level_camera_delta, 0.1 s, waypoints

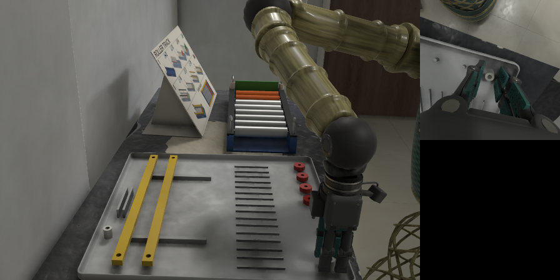R 228 541 681, -1 100 0, -6 0 -100, 30. Base. Camera 1335, 0 41 91, 100 -1 0

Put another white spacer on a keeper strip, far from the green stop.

R500500500500500500470
